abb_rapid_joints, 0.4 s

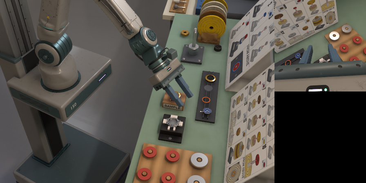R joints -12 11 -11 122 81 -6 108, 614 -11 1046, 74 -11 -66, -16 -99 -1, 42. Torso joints 490. Camera 904 -754 1823, -39 62 -69, 86 51 -2
MoveAbsJ [-11.6,11.1,-10.6,122.3,80.9,-6.1,108.3], vmax, fine, tool0;
g_MoveTo 41.6;
Set_torso [490.4];

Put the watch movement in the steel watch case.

MoveAbsJ [-20.1,22.1,-5.6,115.5,91.3,-20.4,112.7], vmax, fine, tool0;
